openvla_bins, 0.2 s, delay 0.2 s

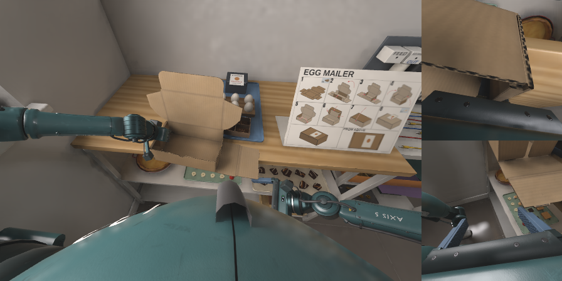R 151 201 546, -76 13 64, 27 -83 49, 110. L -194 -18 650, 13 10 99, -97 -18 15, 9. Base. Head 6 50. Camera 1355, 0 -64 -77

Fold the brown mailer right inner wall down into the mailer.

128 128 128 128 128 128 255 128 128 128 128 128 128 0 128 128 128 128 128
